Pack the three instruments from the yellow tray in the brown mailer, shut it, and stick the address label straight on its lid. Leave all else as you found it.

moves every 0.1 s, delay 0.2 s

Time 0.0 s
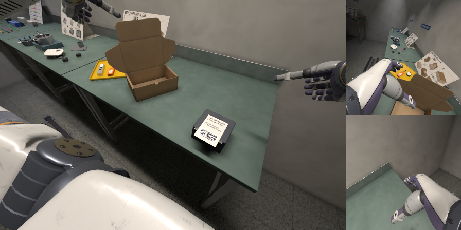C548 R586548326476564573597521513096t515488623i521606624m504606625r487607622l472604602e629534233 L446519377531558576592503460096t515512623i521394624m504394625r487393622l472396602e385522297 E534547

hold
R500498500 L500498500
R500493500e500493500 L500493500e500493500
R500486500e500486500 L500486500e500486500
R500479500e500479500 L500479500e500479500
R500475500e500476500 L500475500e501476500
R500472500e499475500 L500472500e501474499
R500474500e499477501 L500474500e501476499
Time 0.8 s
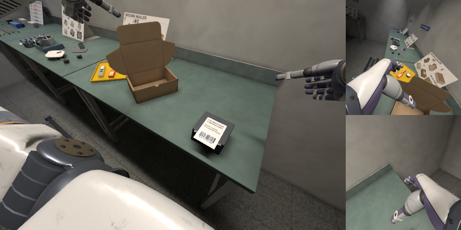C548 R586548326476564573597521513096t515488623i521606624m504606625r487607622l472604602e629534233 L446518377531558575592503460096t515512623i521394624m504394625r487393622l472396602e385521297 E534547

R500479500e500479500 L500479500e500479500
R500479500e500479500 L500479500e500479500
R500480500e500479500 L500480500e499480500
R500479500e500479500 L500479500e500479500
R500481500e500479500 L500481500e500480500
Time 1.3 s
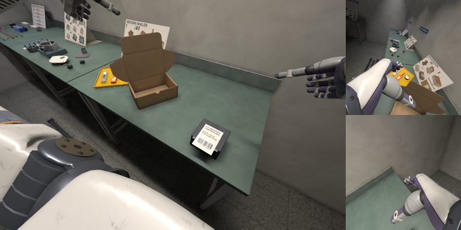C548 R586546326476564573597521513096t515488623i521606624m504606625r487607622l472604602e629532233 L446517377531558575592503460096t515512623i521394624m504394625r487393622l472396602e385519297 E534547

R500480500e500479500 L500480500e500479500
R500478500e500478500 L500478500e500478500
R500478500e500478500 L500478500e500478500
R500478500e500479500 L500478500e500478500
R500479500e500479500 L500479500e500479500
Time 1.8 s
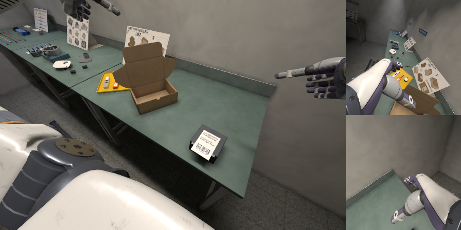C548 R586546326476564573597521513096t515488623i521606624m504606625r487607622l472604602e629533233 L446517377531558575592503460096t515512623i521394624m504394625r487393622l472396602e385520297 E534547

R500481500e500480500 L500481500e499481501
R500487500e501483500 L500486500e498485502
R500493500 Le499491501
hold
hold
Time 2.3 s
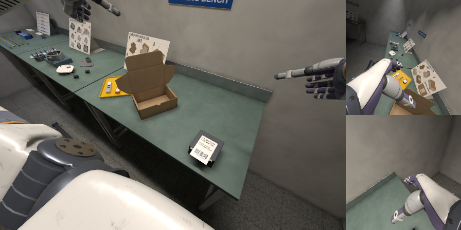C548 R586548326476564573597521513096t515488623i521606624m504606625r487607622l472604602e629534233 L446519377531558576592503460096t515512623i521394624m504394625r487393622l472396602e385522297 E534547

hold
hold
hold
hold
Li498500500m500512501r500507501l500501501
Li496500500m500543488r500533498l502518507
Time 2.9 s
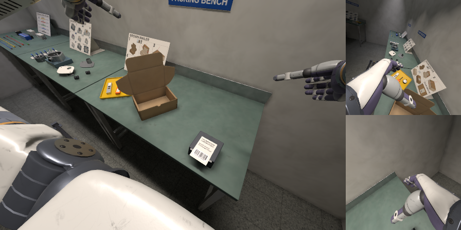C548 R586548326476564573597521513096t515488623i521606624m504606625r487607622l472604602e629534233 L446519377531558575592503460096t515512623i521394624m504394625r487393622l472396602e385522297 E534547

Li495500500m501558464r502561474l505549500
Lm502542455r502553453l507562474
Li498500500m502518467r504528453l505541454
Lm501504486r502506474l503513460
Lm500502493r500501492l500500481
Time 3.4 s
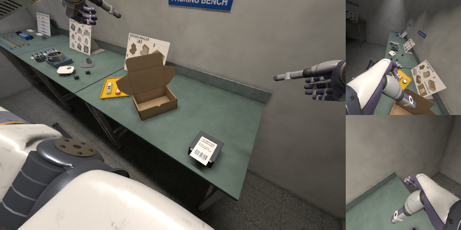C548 R586548326476564573597521513096t515488623i521606624m504606625r487607622l472604602e629534233 L446519377531558575592503460072t515512623i516396624m505454585r490458585l478457590e385522297 E534547

Lr500500495l500500494
L503505503500502501500t500497501i500503501m500500497
L509516508499506502500t500491503i500509503m500500497r500500497l501500498
L516529515499510504500t500496501i500504501m500500499l501500499
L522540521498514506500t500499500i499500500
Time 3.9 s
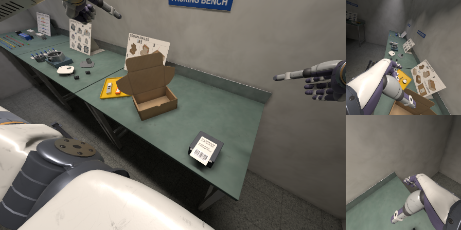C548 R586548326476564573597521513096t515488623i521606624m504606625r487607622l472604602e629534233 L447521379533559574590504457067t515509624i515398625m506456574r490460567l479461560e385523298 E534547

L526546523498517509500t500499500i500501500
L528548521498518510500t500491502i500509502m500500499r500500498l500499499e501520515
L527547519498518511500t500495501i500505501m500500501r500500499l500500501e502514512
L526547518498518511500t500481502i500518502m500500498r500499498l500500499
L527548518498518511500t500501499i500499499m500500501r500500501l500500501
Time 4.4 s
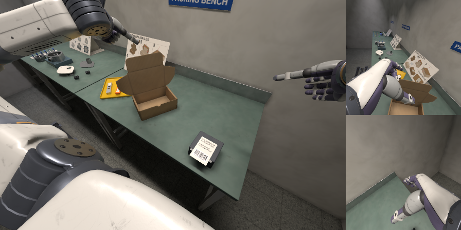C548 R586548326476564573597521513096t515488623i521606624m504606625r487607622l472604602e629534233 L460543388542566562574515434055t515501626i515406627m506457573r490460565l479461559e385533306 E534547

L527549518498517511500t500504498i500497498
L528551519498517511500t500507498
L528551519499517511500t500500499i500500499
L528550519499517511500t500496500i500504500
L528550518500517511500t500496500
